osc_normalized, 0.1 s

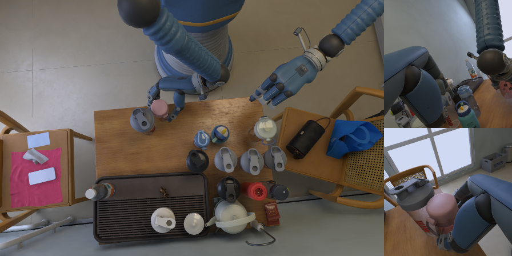R 605 -226 87, 54 -43 -72, -62 -78 0, 62, tips 27 30 198, 37 117 199, 7 118 200, -22 116 194. L 625 150 247, 31 -60 -74, -49 57 -66, 0, tips 37 -70 129, 32 -77 198, 10 -70 119, -18 -64 107. Camera 884 -137 1205, -17 3 -98, 10 99 2

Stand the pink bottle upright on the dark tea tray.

[0.000, 0.000, 0.000, 0.000, 0.000, 0.000, 0.21, 0.000, 0.013, 0.000, 0.006, 0.014, 0.000, 0.000, -0.016, 0.001, 0.000, 0.000, 0.000, 0.000, 0.000, 0.000, 0.000, 0.000, 0.000, 1.00, 0.000, 0.000, 0.000, 0.000, 0.000, 0.000, 0.000, 0.000, 0.000, 0.000, 0.000, 0.000]
